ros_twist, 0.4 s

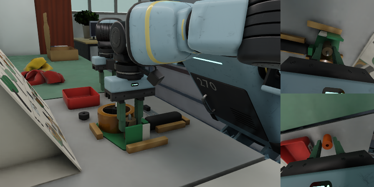R 410 -284 36, 0 1 -100, -100 -6 0, 38. L 465 91 41, 0 0 -100, 100 7 0, 32. Base. Camera 656 579 279, -39 -87 -29, -91 40 1

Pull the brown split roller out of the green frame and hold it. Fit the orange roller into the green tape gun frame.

right_twist: {linear: {x: 0.000, y: 0.000, z: 0.016}, angular: {x: 0.00, y: 0.00, z: 0.00}}
right_gripper: {position: 0.000}
left_twist: {linear: {x: 0.000, y: 0.000, z: 0.015}, angular: {x: 0.00, y: 0.00, z: 0.00}}
left_gripper: {position: 0.000}
cmd_vel: {linear: {x: 0.000, y: 0.000}, angular: {z: 0.000}}
